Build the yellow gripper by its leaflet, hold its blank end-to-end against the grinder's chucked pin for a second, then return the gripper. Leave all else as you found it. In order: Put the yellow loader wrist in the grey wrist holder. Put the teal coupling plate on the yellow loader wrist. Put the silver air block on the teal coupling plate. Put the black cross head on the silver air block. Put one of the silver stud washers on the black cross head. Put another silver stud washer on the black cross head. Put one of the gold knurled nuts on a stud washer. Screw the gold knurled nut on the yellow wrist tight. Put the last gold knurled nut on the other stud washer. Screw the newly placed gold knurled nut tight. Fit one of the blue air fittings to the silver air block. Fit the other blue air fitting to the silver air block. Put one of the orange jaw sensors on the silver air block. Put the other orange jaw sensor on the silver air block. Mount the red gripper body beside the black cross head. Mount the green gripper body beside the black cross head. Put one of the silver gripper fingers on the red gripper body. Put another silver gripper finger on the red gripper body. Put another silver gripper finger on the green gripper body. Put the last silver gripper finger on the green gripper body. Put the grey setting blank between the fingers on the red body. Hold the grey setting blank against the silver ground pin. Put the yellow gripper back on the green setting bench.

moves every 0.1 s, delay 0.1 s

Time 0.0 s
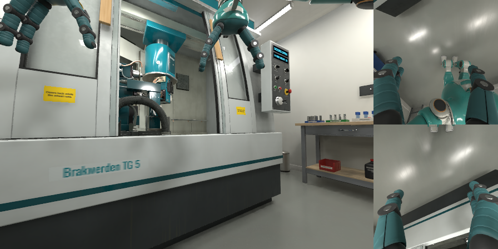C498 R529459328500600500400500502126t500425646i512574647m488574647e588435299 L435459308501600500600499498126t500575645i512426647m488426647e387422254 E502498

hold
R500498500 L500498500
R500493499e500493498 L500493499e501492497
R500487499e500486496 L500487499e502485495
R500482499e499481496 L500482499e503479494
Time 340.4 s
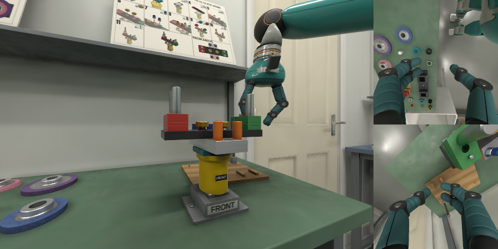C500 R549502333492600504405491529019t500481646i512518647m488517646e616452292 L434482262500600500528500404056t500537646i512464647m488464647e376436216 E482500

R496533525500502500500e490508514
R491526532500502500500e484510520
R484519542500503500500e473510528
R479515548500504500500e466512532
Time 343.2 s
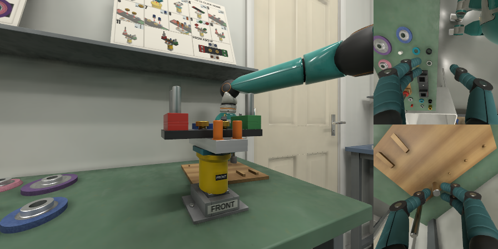C500 R535526368492600503408491538019t500481646i512518647m488517646e592464312 L434482262500600500528500404056t500537646i512464647m488464647e376436216 E482500

Rt500505500i500495500m500495500
Rt500505500i500494500m500495500
Rt500505500i500494500m500495500
Rt500501500i500494500m500498500
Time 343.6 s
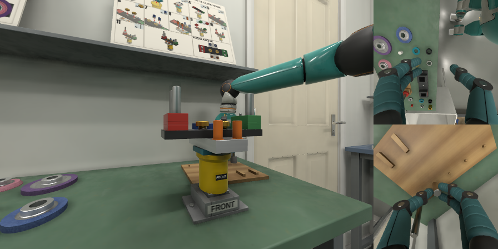C500 R535526368492600503408491538008t500487646i512512647m488512647e592464312 L434482262500600500528500404056t500537646i512464647m488464647e376436216 E482500

Rt500505497i500497498m500497498
Rt500510495i500494496m500494497
Rt500511495
Rt500509496i500494497
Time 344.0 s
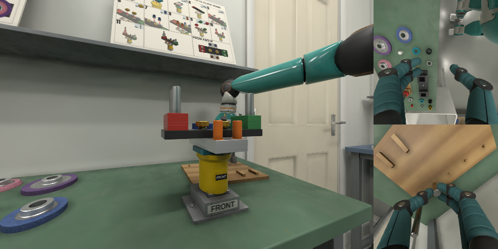C500 R536526368492600503408491538005t500488645i512510647m488510646e592464312 L434482262500600500528500404056t500537646i512464647m488464647e376436216 E482500

R500497500m500494498
R500492500i500493498
R501489497500499500500t500508497
R504489491
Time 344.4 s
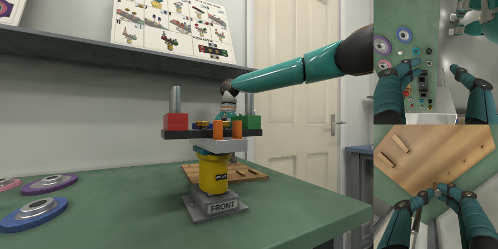C500 R536525368492600503408491538004t500489645i512511646m488510646e592463312 L434482262500600500528500404056t500537646i512464647m488464647e376436216 E482500

R508488480500498500500
R512486469500497500500e527487482
R515482462500497500500e529485478
R515478462500497500500t500509496e527487478
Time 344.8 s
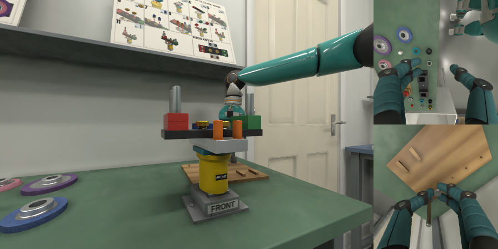C500 R540519357492600504406491534004t500489645i512510647m488510646e602458305 L434482262500600500528500404056t500537646i512464647m488464647e376436216 E482500

R511471467499497501500t500510496i500491496m500493497e522486479
R507463472499497501500t500511495i500490496m500492497
R501455474499496500500t500512495m500491497
R494449475499496500500
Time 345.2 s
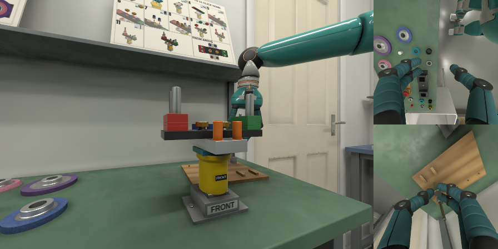C500 R544508345491600503405490531004t500489645i512510647m488510646e609453299 L434482262500600500528500404056t500537646i512464647m488464647e376436216 E482500

R487452475499496501500i500490496
R483459474500496501500
R480469472500496500500
R478478471499497500500
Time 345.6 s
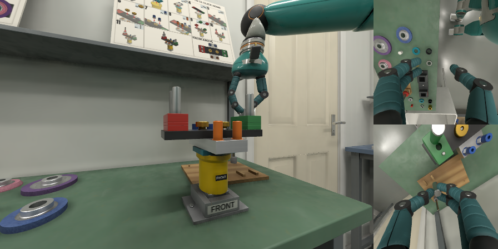C500 R539488334490599503404489525004t500489645i512510647m488509646e608448297 L434482262500600500528500404056t500537646i512464647m488464647e376436216 E482500

R480487474499498500500
R486493481500498500500
R492498490
R497500496
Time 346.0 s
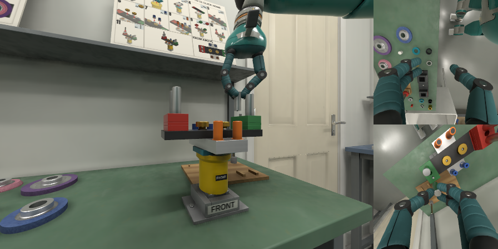C500 R532481323490599503403490521003t500489645i512510647m488509646e605445299 L434482262500600500528500404056t500537646i512464647m488464647e376436216 E482500

hold
hold
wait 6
R501501499
R501501498500500501500
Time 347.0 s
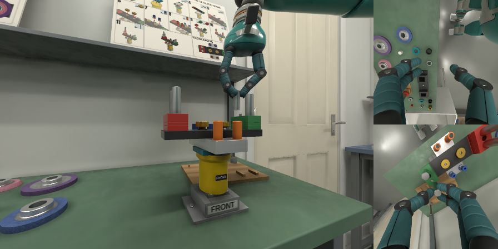C500 R531481322490599503403489521003t500489645i512510647m488509646e605445299 L434482262500600500528500404056t500537646i512464647m488464647e376436216 E482500

R502502497
R503503497
R502503497
R502503497
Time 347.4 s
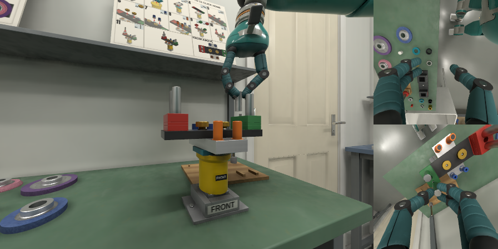C500 R532482321489599503403489521003t500489645i512510647m488509646e606445298 L434482262500600500528500404056t500537646i512464647m488464647e376436216 E482500

R501504497500500501500e505498495
R501505499
R501505500
R500505500
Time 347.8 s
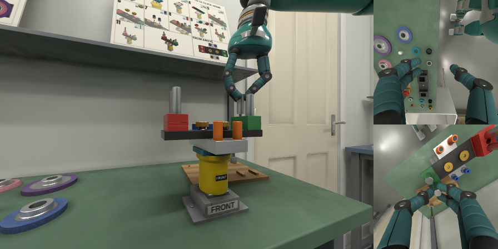C500 R532484320488599503403488521003t500489645i512510647m488509646e608445297 L434482262500600500528500404056t500537646i512464647m488464647e376436216 E482500

R500505500
R500505500
R500506500
R500507500
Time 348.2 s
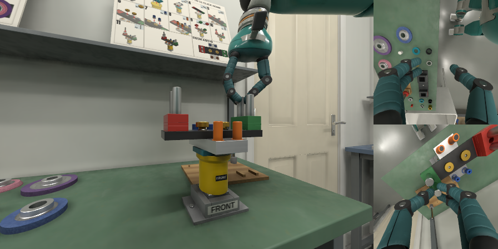C500 R532485320488599503403488521003t500489645i512510647m488509646e608446297 L434482262500600500528500404056t500537646i512464647m488464647e376436216 E482500

R500500500
hold
hold
hold
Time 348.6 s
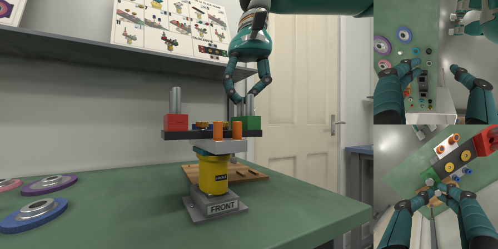C500 R532485320488599503403488521003t500490645i512510647m488509646e608446297 L434482262500600500528500404056t500537646i512464647m488464647e376436216 E482500

hold
Rt500511495i500489495m500491495
R500499500
R500498500
R500497500
hold
